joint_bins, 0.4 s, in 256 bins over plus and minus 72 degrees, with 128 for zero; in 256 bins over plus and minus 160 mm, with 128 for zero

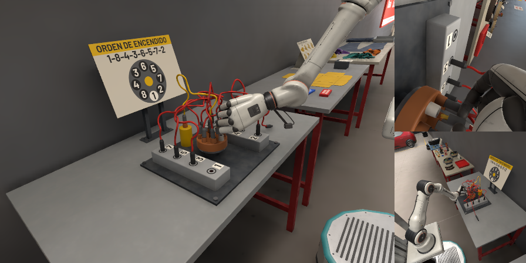R joints -43 40 108 19 -43 -71, 667 470 966, 92 -4 -39, 1 100 -6, 1, tips 25 51 154, 26 81 157, 9 64 88, -15 62 79, -32 59 71. Torso joints 587. Base. Camera 178 1125 1328, 61 -67 -43, -76 -65 -7

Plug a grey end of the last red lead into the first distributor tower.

128 128 128 128 128 128 0 127 122 131 127 133 132 128 128 129 127 128 128 128 128 129 128 128 128 128
